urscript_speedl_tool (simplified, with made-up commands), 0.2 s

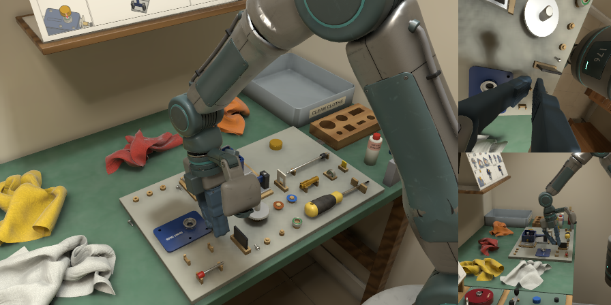R -16 634 584, 17 96 -24, 54 -29 -79, 8. Base. Camera 695, 0 60 80, 100 0 0

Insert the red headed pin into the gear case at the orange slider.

speedl(in_tool([-0.021, 0.144, 0.072, -0.05, 0.00, 0.00]), a=5)
rq_move(229)
set_base([0.000, 0.000, 0.00])
